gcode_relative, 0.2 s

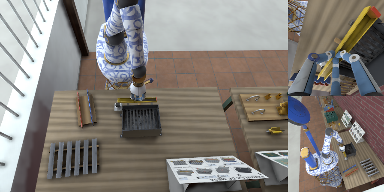R 344 126 130, 9 0 -100, 100 0 9, 0, tips 0 -11 145, 5 2 145, -6 2 145. Base. Camera 868 75 1114, -48 8 -87, 6 100 6

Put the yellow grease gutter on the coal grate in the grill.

G91 G1 X2.4 Y0.6 Z-4.9 A0.2 B-0.4 C0.7 S21.6
